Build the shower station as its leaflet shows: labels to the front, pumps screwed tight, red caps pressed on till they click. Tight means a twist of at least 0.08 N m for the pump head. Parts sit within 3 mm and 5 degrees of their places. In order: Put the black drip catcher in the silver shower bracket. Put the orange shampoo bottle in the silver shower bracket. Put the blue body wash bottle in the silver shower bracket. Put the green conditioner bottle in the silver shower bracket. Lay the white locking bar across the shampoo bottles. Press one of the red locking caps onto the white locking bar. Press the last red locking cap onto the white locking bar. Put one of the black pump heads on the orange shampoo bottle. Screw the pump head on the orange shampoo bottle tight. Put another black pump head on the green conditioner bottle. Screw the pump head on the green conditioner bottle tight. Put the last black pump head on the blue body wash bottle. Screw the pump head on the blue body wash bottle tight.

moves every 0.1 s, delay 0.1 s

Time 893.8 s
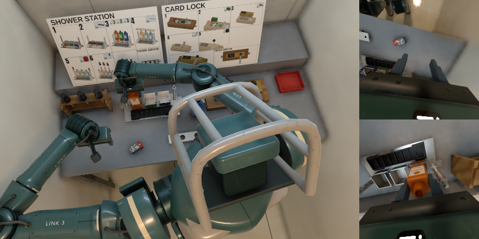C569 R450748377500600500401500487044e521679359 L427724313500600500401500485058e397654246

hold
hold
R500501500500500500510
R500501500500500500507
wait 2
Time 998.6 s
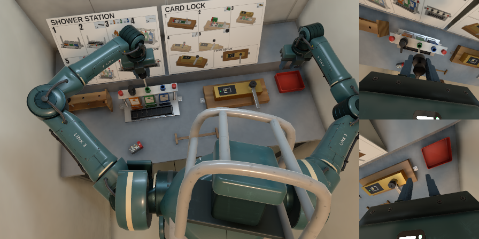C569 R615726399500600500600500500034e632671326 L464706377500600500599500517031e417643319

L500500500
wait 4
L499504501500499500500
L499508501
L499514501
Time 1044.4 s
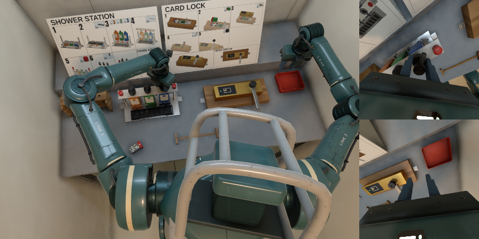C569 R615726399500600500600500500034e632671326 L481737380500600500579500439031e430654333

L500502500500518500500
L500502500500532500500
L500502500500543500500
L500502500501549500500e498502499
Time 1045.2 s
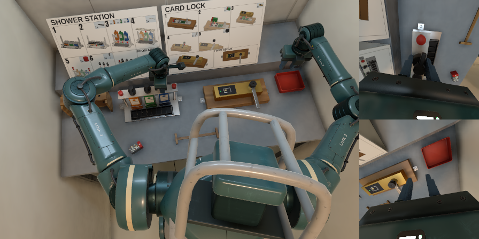C569 R615726399500600500600500500034e632671326 L481737380500600500491500400031e429657332

L501501500501550500500e501502501
L500501500501550500500
L500501500500550500500
L500501500500550500500
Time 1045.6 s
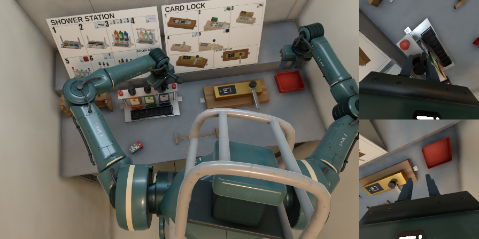C569 R615726399500600500600500500034e632672326 L481738380499600500425500433031e429658332

L500501500500550500500
L500501500501550500500e498501499
L501501500501550500500
L501501500500550500500
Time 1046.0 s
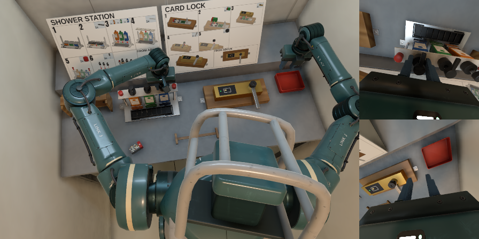C569 R615726399500600500600500500034e632671326 L481738380499600500400499502031e428659332

L500501500500547500500
L500501500500530499500
L500501500500511499513
hold
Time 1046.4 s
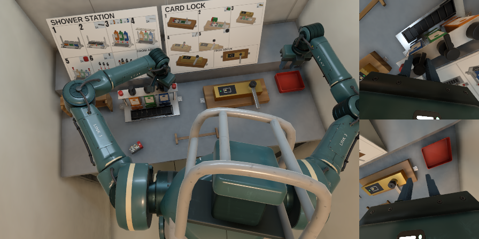C569 R615726399500600500600500500034e632671326 L481738380499600500420499560031e428660332

hold
hold
L500499500
hold
hold
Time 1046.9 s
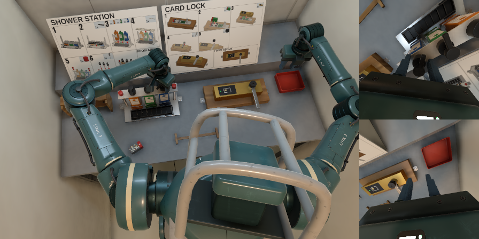C569 R615726399500600500600500500034e632671326 L481738380500600500421500562044e428661332

hold
L500486500
L500473500500499500500e498485497
L500468500500496500500e499481497
L500472499500490500500
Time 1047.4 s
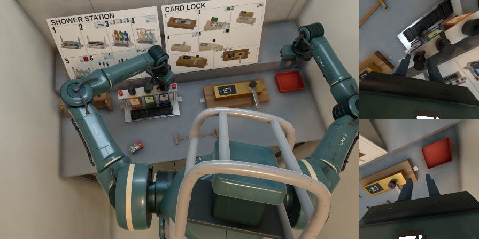C569 R615726399500600500600500500034e632671326 L481732380500600500421500561044e427657331

L500483500500472500500
L500494500499455500500
L500500500499448500500
L500501500499446500500e502495500
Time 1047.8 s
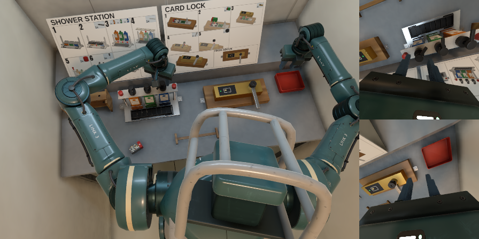C569 R615726399500600500600500500034e632671326 L481724380500600500403500526044e427653331

L500500500500446500500
L500499500500446499500
L500500500500446499500
L500501500499446500500e503493500
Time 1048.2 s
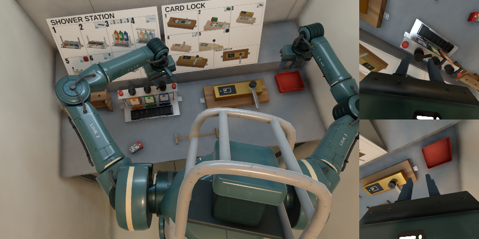C569 R615726399500600500600500500034e632671326 L481724380500600500415500448044e427651331

L500500500499446500500
L501500500500446499500
L500500500500446499500
L499500500500446500500
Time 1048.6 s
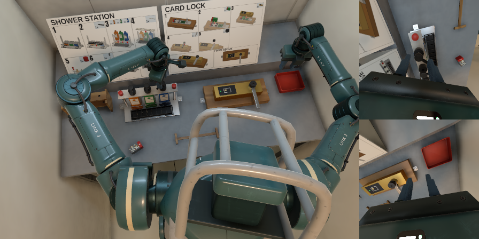C569 R615726399500600500600500500034e632671326 L481724380500600500479500402044e428649331

L500500500500445500500e504492500
L501500500500445500500
L500500500499446499500
L500500500499446499500
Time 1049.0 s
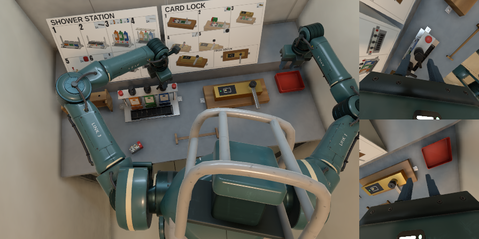C569 R615726399500600500600500500034e632672326 L481724380499600501557501418044e430646330

L500500500500446500500e504492500
L500500500500446500500
L500500500500446500500
L500500500500446500500e505492500
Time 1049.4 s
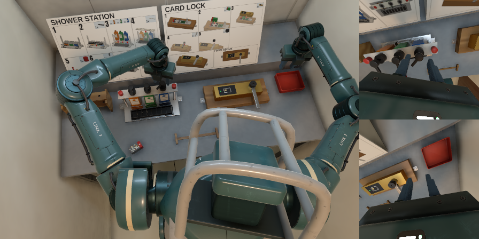C569 R615726399500600500600500500034e632671326 L481724380500600500599500485044e431644330

L500500500499446499500e502496500
L500500500499446499500e499501500
L500500500500446500500
L500500500500446500500
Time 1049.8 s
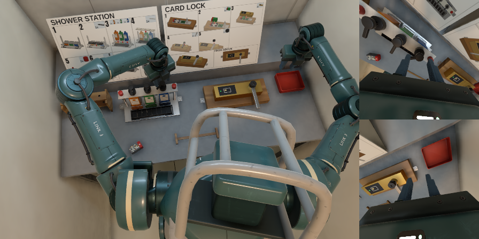C569 R615726399500600500600500500034e632671326 L481724380500600500579500561044e431642330

L501499500500446500500e499500499
L500500500499446500500
L499501500499445499500
L500501500500449499500
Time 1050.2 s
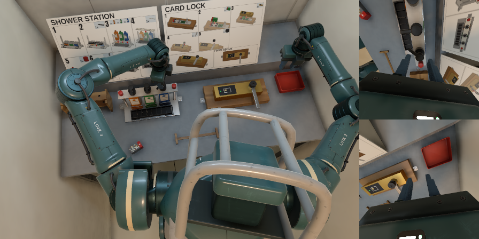C569 R615726399500600500600500500034e632671326 L481724380500600500510500600044e432642330

L500507499500465500500
L500514500500482500500
L500522501500493500500
L500526500
